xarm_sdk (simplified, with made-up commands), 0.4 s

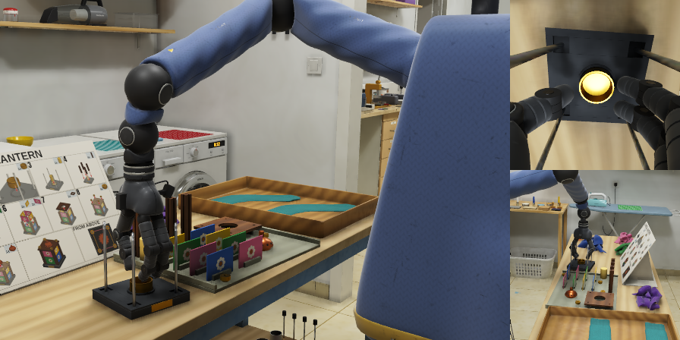R 654 134 75, 0 1 -100, -99 16 0, 48, tips 0 -36 177, 15 34 178, -15 34 178. Camera -242 975 506, 58 -79 -19, -80 -59 2
arm.set_servo_cartesian([654.3, 133.8, 75.1, 179.7, 0.6, -99.0])
arm.set_gripper_position(266)
arm.move_thumb(0.0, -36.0, 176.9)
arm.move_index(15.2, 34.3, 178.0)
arm.move_middle(-15.2, 33.9, 178.0)

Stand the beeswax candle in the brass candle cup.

arm.set_servo_cartesian([654.6, 134.2, 173.2, 179.8, 0.2, -99.0])
arm.set_gripper_position(267)
arm.move_thumb(0.0, -36.2, 176.9)
arm.move_index(15.2, 34.4, 178.0)
arm.move_middle(-15.2, 34.0, 177.9)
